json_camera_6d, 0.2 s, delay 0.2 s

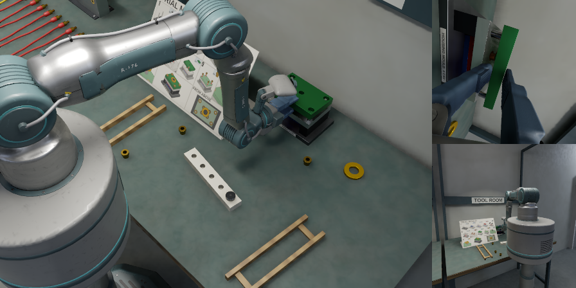R 225 -133 1421, 68 -39 62, 17 -74 -66, 25. Base. Camera 1156, 0 -62 -79
{"arm": {"position": [0.225, -0.133, 1.421], "rotation": [-0.711, -0.552, 0.435, 0.169, -0.735, -0.656], "gripper": 0.025}, "base": [0.000, 0.000, 0.000]}

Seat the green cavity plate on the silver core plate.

{"arm": {"position": [0.218, -0.120, 1.429], "rotation": [-0.711, -0.556, 0.431, 0.184, -0.738, -0.649], "gripper": 0.025}, "base": [0.000, 0.000, 0.000]}
